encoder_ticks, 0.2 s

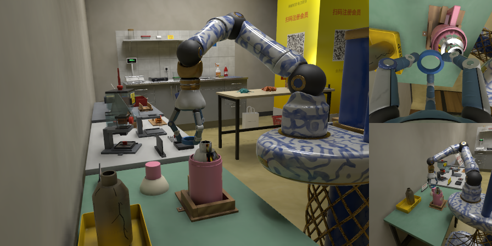R joints 63 53 85 120 -60 69 -112, 442 -15 250, 2 -1 -100, -95 32 -2, 52, tips 0 -34 146, 30 17 146, -29 17 146. Torso joints 581. Base. Camera 630 756 475, -21 -95 -22, -97 22 -4
2770,2652,3018,3418,1366,2829,778,52,0,-34,146,30,17,146,-29,17,146,581,0,0,2048

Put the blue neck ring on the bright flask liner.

2863,2635,3059,3497,1378,2814,769,37,0,-25,143,17,10,142,-17,10,142,581,0,0,2048
